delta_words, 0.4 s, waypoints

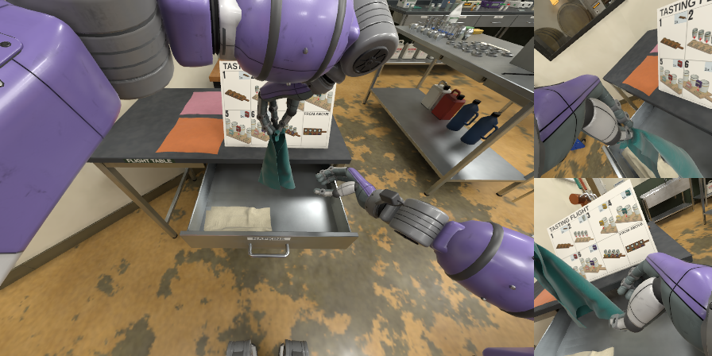R 148 392 309, -82 50 28, 30 -4 95, 34, tips 15 22 125, 21 71 125, 4 71 125, -13 72 121. L 19 242 368, -12 99 6, 90 13 -42, 0, tips 15 -36 125, 22 -49 125, 3 -47 126, -12 -47 122. Base. Head 0 50. Camera 1330, 0 77 64, 100 0 0

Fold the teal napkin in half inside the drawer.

R left 28 up 4 near 9 tipaway 1 cw 7 tipleft 6t500500500i500500500m500500500 L right 0 cw 1t501486496i499508497m501503498r500499500 B500500500
